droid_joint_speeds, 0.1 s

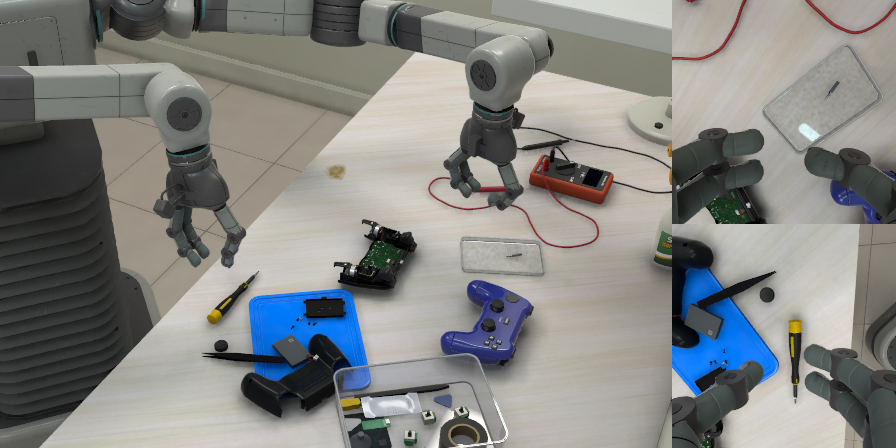R joints 121 -16 -99 76 97 -76 -131, 555 259 868, 16 8 -98, -71 -68 -17, 30, tips 0 -24 146, 12 23 147, -12 23 147. L joints 65 78 -32 61 -105 100 2, 547 698 852, 0 0 -100, 91 41 0, 26, tips 0 22 129, 12 -21 131, -12 -21 131. Torso joints 124. Camera 1587 58 1738, -74 28 -62, 35 94 1

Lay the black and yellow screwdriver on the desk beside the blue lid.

[0.05, 0.00, 0.10, -0.03, 0.03, -0.10, -0.03, 0.76, 0.000, 0.000, 0.000, 0.000, 0.000, 0.000, 0.000, 0.000, 0.000, 0.01, 0.00, 0.00, 0.00, 0.00, 0.01, 0.00, 0.79, 0.000, 0.000, 0.000, 0.000, 0.000, 0.000, 0.000, 0.000, 0.000, -0.002]
